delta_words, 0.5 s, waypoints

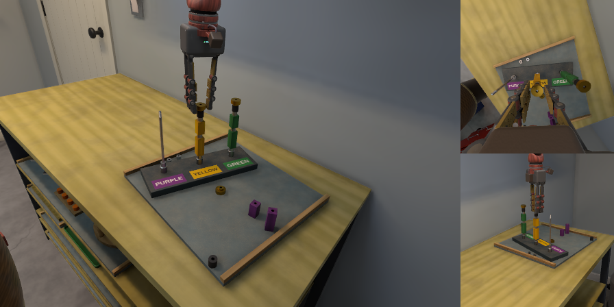R -53 277 655, -1 100 0, 90 1 44, 33. Base. Camera 496, 4 54 84, 100 -8 0

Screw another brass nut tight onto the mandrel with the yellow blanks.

R right 0 ccw 21 close 18 B500500500
